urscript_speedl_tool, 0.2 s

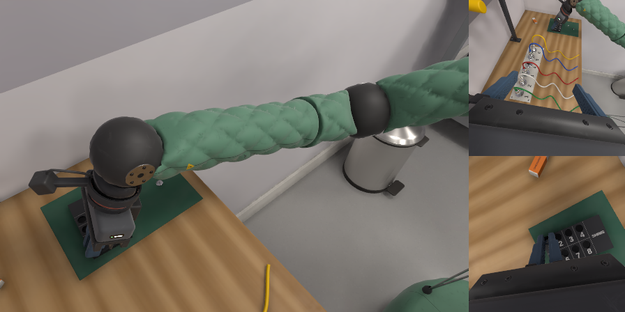R -212 501 230, -42 89 -19, -42 0 91, 9. L 158 266 -155, -56 64 52, 74 11 67, 110. Camera 527, 2 76 64, 100 -3 0

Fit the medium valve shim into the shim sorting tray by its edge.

speedl(in_tool([0.004, -0.002, 0.000, 0.00, 0.00, 0.00]), a=5) # right
rq_move(186) # right
speedl(in_tool([0.000, 0.000, 0.000, 0.00, 0.00, 0.00]), a=5) # left
rq_move(0) # left
